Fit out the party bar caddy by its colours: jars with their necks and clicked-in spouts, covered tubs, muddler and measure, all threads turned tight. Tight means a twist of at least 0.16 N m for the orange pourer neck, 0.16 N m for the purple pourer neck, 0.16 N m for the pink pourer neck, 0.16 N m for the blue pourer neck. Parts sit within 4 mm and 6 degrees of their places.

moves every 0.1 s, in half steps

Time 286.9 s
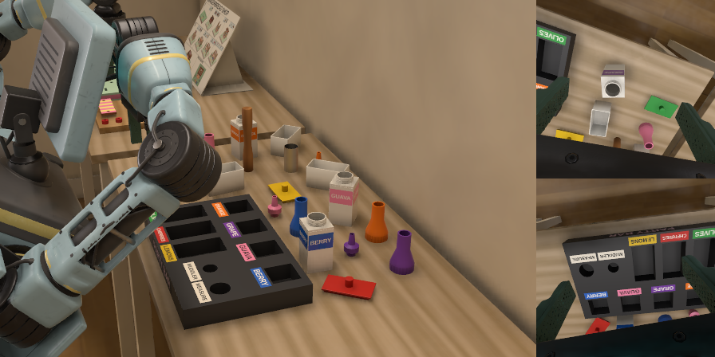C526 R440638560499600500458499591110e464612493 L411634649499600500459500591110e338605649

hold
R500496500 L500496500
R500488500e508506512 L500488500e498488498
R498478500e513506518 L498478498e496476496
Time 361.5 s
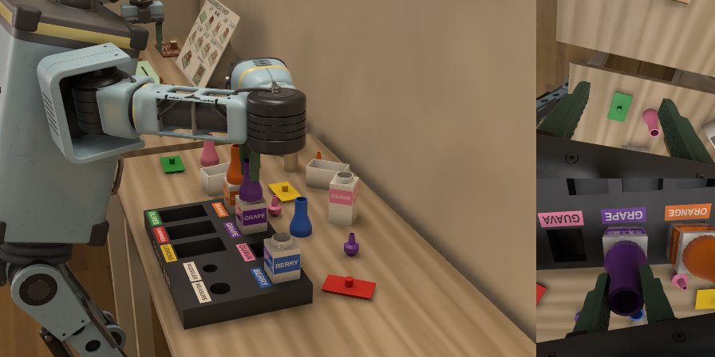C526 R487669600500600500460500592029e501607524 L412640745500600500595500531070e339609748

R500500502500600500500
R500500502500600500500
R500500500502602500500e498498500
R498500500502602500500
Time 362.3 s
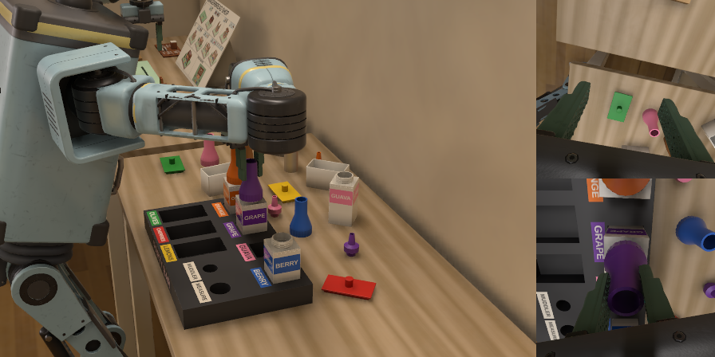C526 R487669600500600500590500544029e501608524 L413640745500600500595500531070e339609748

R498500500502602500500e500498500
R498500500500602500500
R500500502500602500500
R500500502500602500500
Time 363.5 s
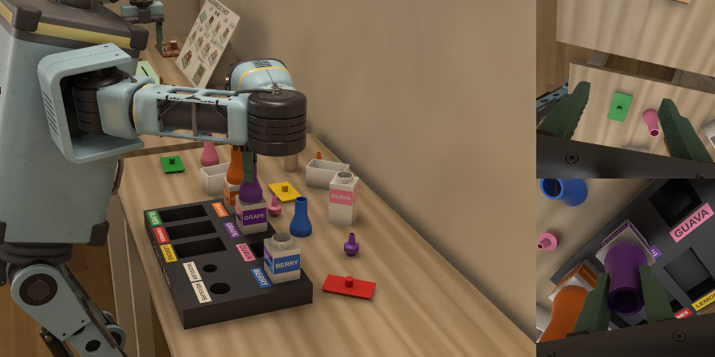C526 R487670600500600500473500404029e501608524 L413640745500600500595500531070e340609748

R500500500502602500500
R500500502502594502510e498498498
R500500502502560502508
hold
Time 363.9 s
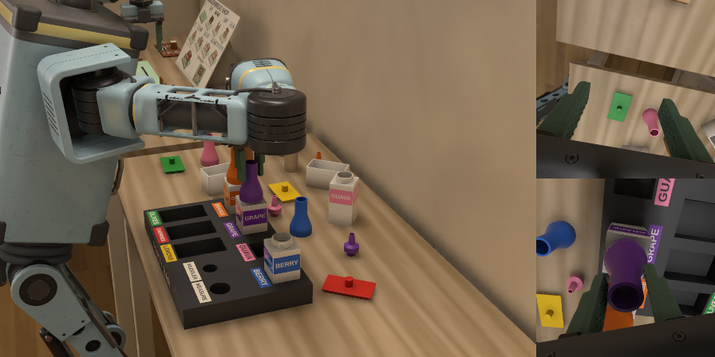C526 R487670600500600500421500438038e501608524 L412640745500600500595500531070e339609748

hold
R500500500500492500500
R500500500500456500500
R500500500500416500500
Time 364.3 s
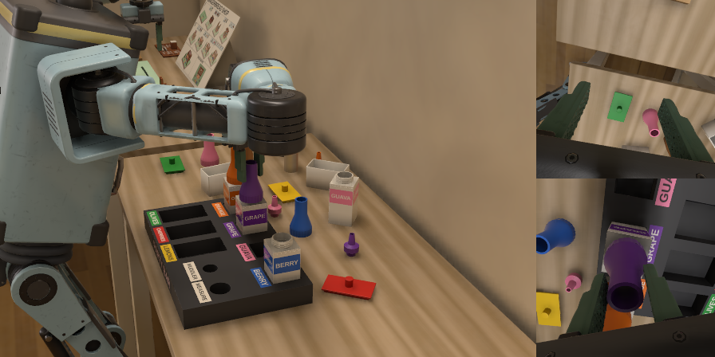C526 R487670600500600500425500434037e501608524 L412640745500600500595500531070e339609748

R500500498498398500500
R500500498498394500500e500496502
R500500500500394500500
R500500502500394500500
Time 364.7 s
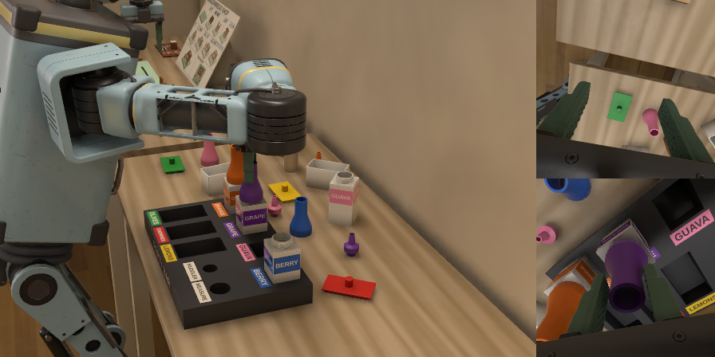C526 R487670600500600500501500400037e501608524 L412640745500600500595500531070e339609748

R500500500500394500500e500498500
R500500500500394500500
R500500500500394500500
R500500500500394500500e500496500
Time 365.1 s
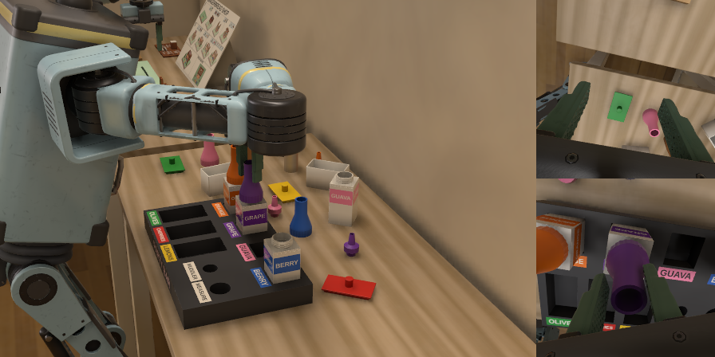C526 R487670600500600500572500431037e501608524 L412640745500600500595500531070e339609748

R500500500498394500500
R500500500498394500500
R500500500500394502500
R500500500500396502500e500496498
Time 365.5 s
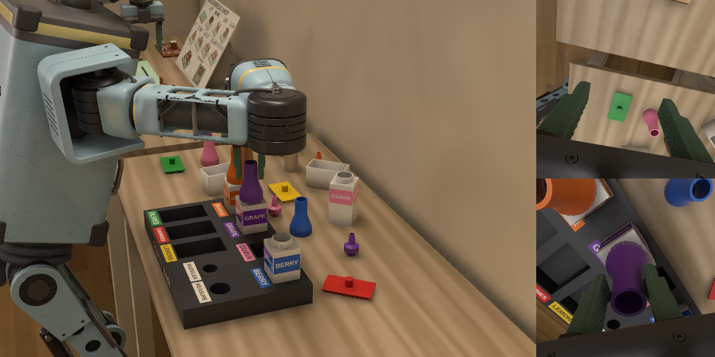C526 R487670600500600500600500503037e501608524 L412640745500600500595500531070e339609748

R500500500500396500500
R500500500500394500500
R500498500500394500500e498498500
R500500500500394500500
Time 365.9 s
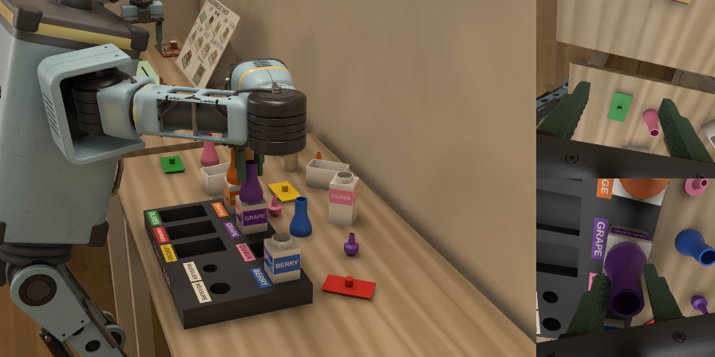C526 R487670600500600500568500573037e501608524 L412640745500600500595500531070e339609748

R500500500500394500500
R500502500498394502500e502498502
R502500500498394500500
R500500500500394500500
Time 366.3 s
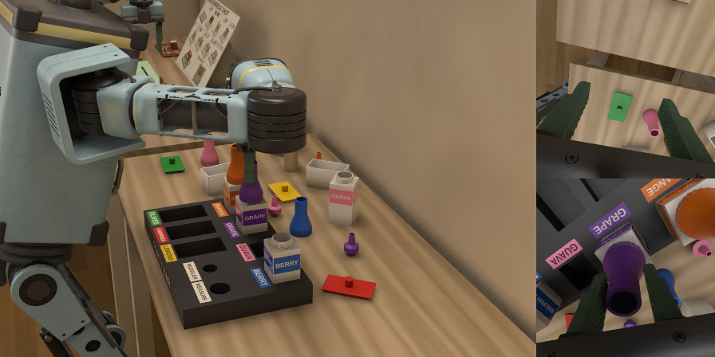C526 R487670600500600500495500600037e501608524 L413640745500600500595500531070e340609748

R500500500500392500500e500498498
R500500500500402500500
R500500500500438500500
hold
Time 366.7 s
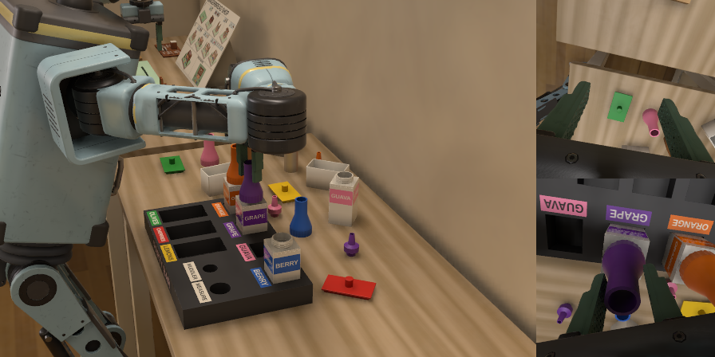C526 R487670600500600500434500575037e501608524 L412640745500600500595500531070e340609748

R500500500
R500500500500500500488
hold
hold
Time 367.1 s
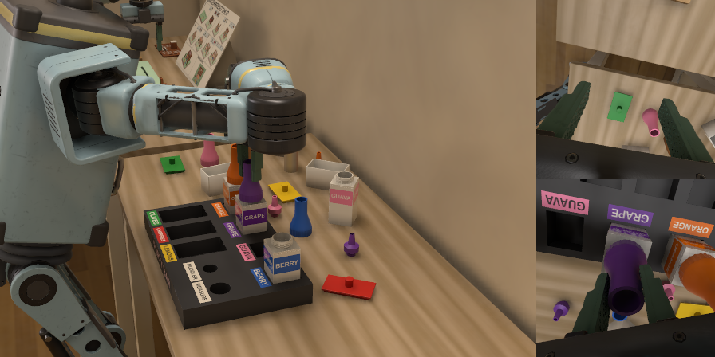C526 R487670600500600500433500574029e501608524 L412640745500600500595500531070e340609748

hold
R500500500500508500500
R500500500500546500494
R500500500500588500500e500498502
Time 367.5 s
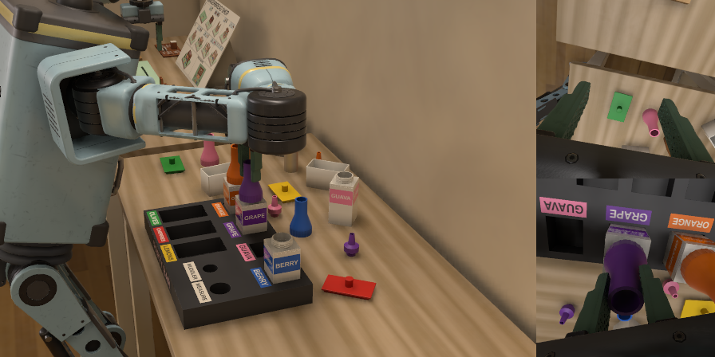C526 R487670600500600500444500583029e501608524 L412640745500600500595500531070e340609748

R500500500500608500500
R498500500500610500500
R498500500502610500500e500498500
R498500500502610500500
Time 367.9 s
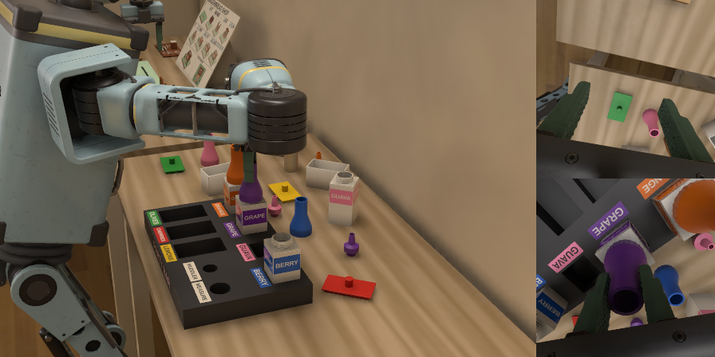C526 R487670600500600500523500597029e501608524 L413640745500600500595500531070e340609748

R500500502502610502500
R500500502502612502500
R498500502502612500500e498498498
R498500500502610500500
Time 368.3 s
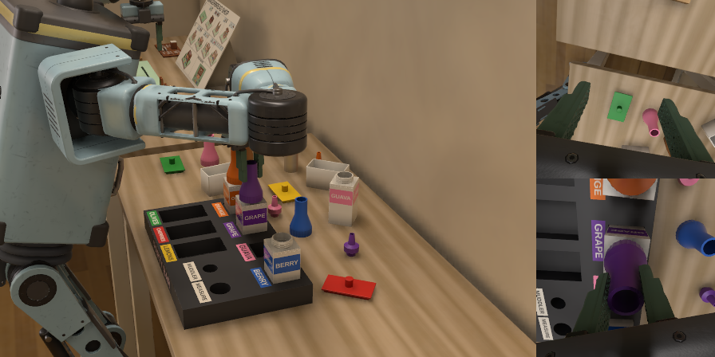C526 R487670600500600500587500549029e501608524 L413640744500600500595500531070e339609748

R498500502502610500500
R500502502502612500500e502500498
R500500500502610500500
R500500500502610500500
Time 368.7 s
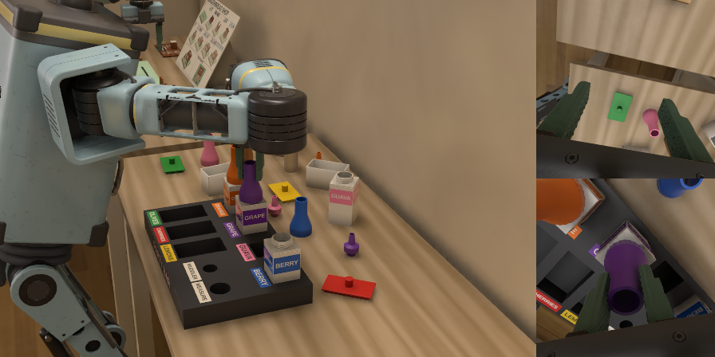C526 R487670600500600500595500468029e501608524 L413640745500600500595500531070e340609748

R500500502502612500500e498500498
R500500502502612500500
R498500500502610500500
R498500500502610500500e500500498
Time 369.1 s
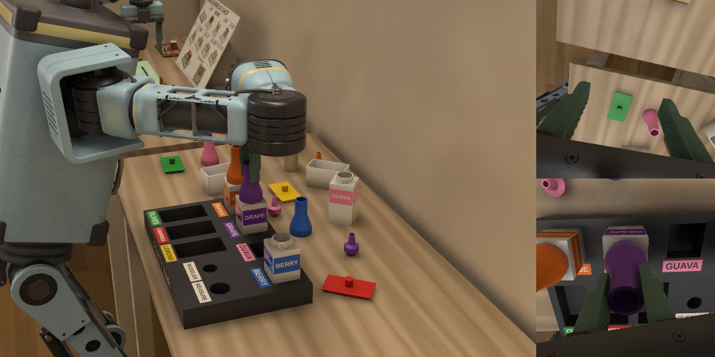C526 R487670600500600500540500408029e501609524 L412640745500600500595500531070e339609748

R500500502502610500500
R500500502500612500500
R500500502502614500500e498498500
R500502500502604500500
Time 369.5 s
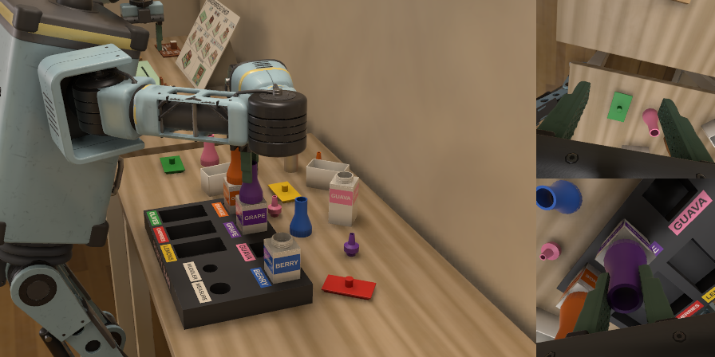C526 R487670600500600500460500408029e501609524 L412640745500600500595500531070e339609748

R500500500502566500500
R500500500500526500500
hold
hold
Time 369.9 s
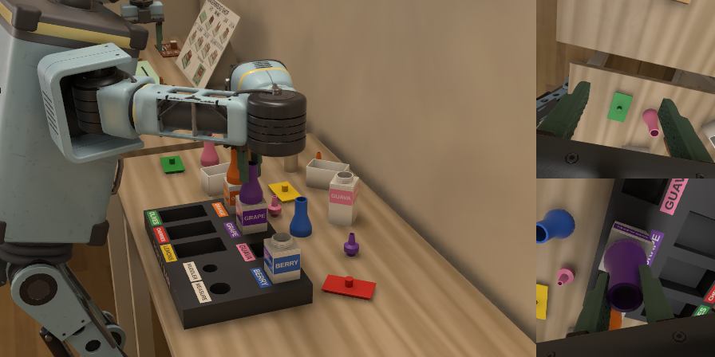C526 R487670600500600500435500424028e501609524 L412640745500600500595500531070e339609748

R500500500500536500500
R500500500500564500500
R500500500500548500500
hold
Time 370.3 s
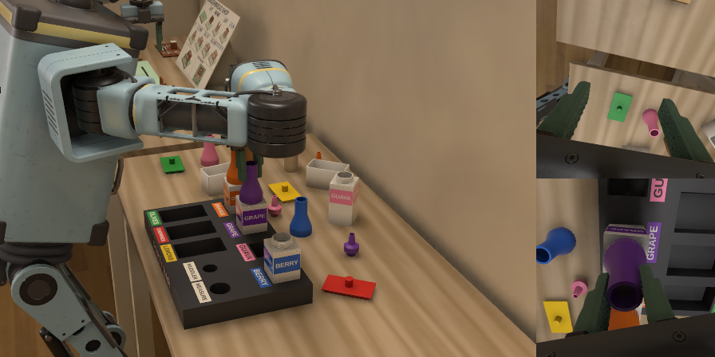C526 R487670600500600500416500446029e501609524 L412640745500600500595500531070e339609748

hold
hold
R500500498500502500511
hold
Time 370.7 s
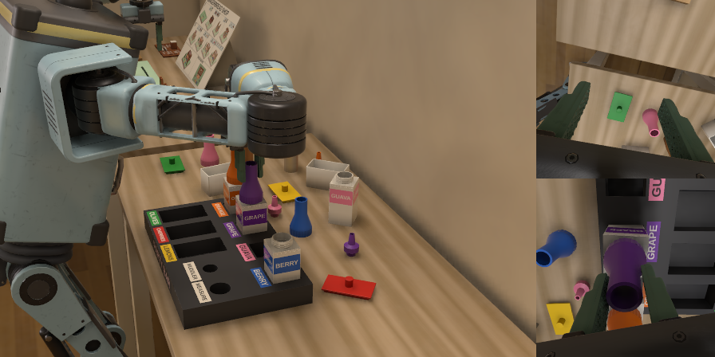C526 R487670600500600500415500447039e501609524 L412640745500600500595500531070e339609748

hold
hold
R500490502
R500472502
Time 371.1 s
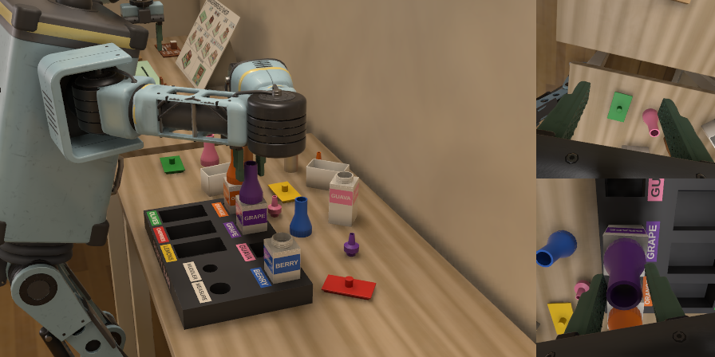C526 R487669600500600500415500448039e501609524 L413640745500600500595500531070e339609748

R502442502500498500500e500470498
R504412502500494500500e498456498
R516394508500488500500e496448504
R532388515500478500500
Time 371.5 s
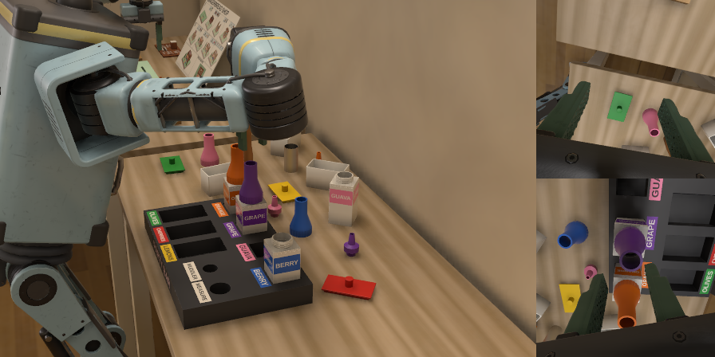C526 R490649601500600500419500442039e500600524 L412640745500600500595500531070e339609748

R557418528500474500540
R583468542498474502540
R601506551498472502537
R608528553500472500500
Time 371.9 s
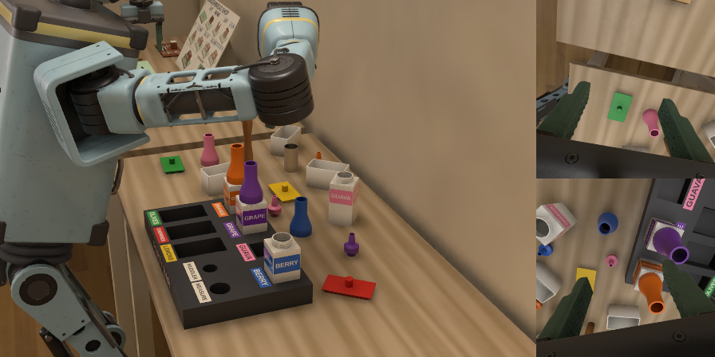C526 R508643610499600500433499426079e503597533 L413640745500600500595500531070e339609748

R607538551500474498500
R605544549500474498500e516516562
R599554549500472498500e514518564
R593568547502472498500
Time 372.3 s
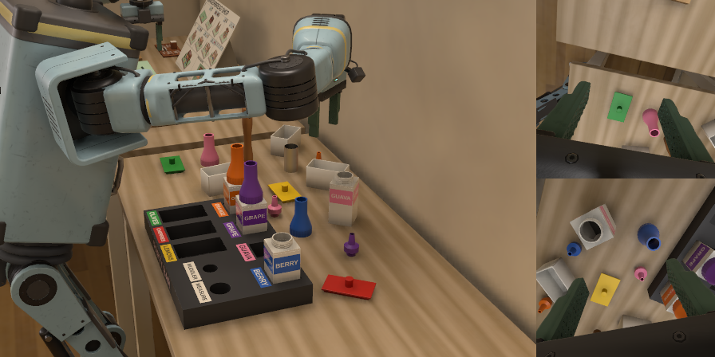C526 R530653621499600500449499414081e506601547 L412640745500600500595500531070e340609748

R577586538500474498500
R557596526500476498500
R532594515500480498500
R514574506502486498500
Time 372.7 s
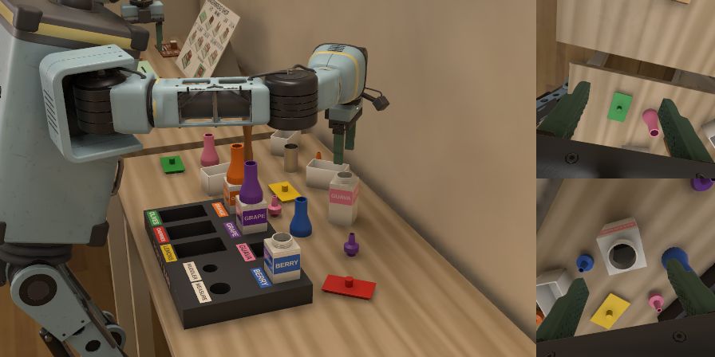C526 R541672627499600500464499407081e508610557 L413640745500600500595500531070e340609748

R506544502
R502520500500498498500
hold
hold
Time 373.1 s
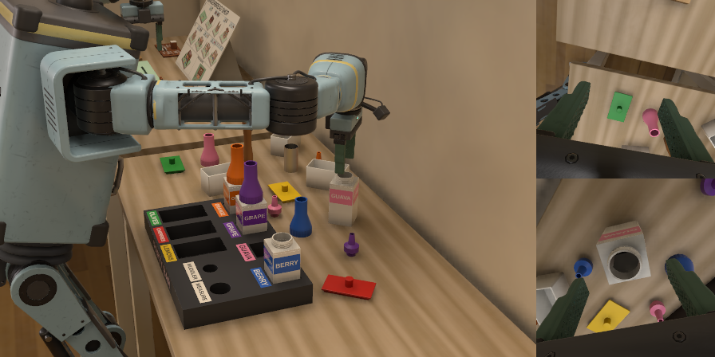C526 R541675627500600500466500406081e508613558 L412640745500600500595500531070e340609748

hold
R502520500
R502542500
R500564500
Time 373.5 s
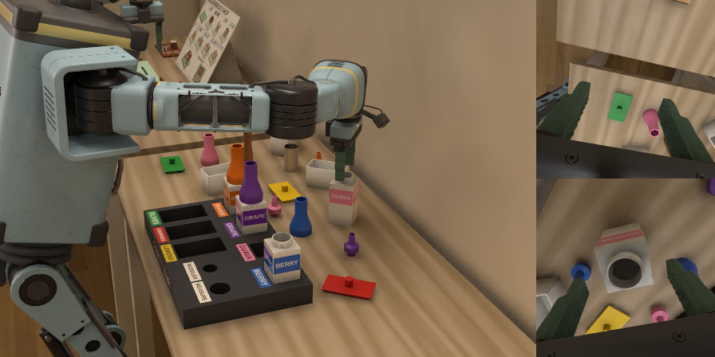C526 R541682627500600500466500406081e507615558 L412640745500600500595500531070e340609748

R500572500
R500562500
R502542502
R502522500
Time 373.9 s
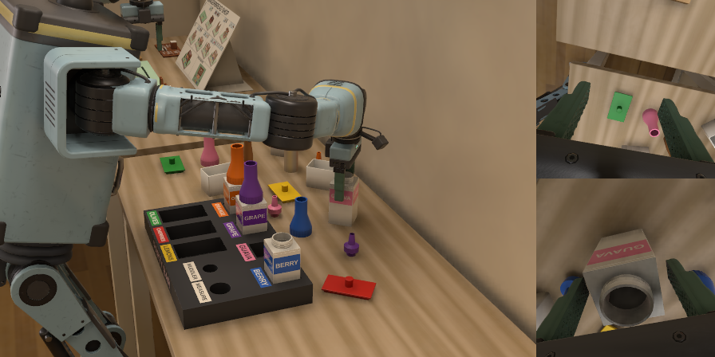C526 R541693627500600500466500406081e507622560 L413640745500600500595500531070e340609748

hold
hold
R498500500500500500471
hold
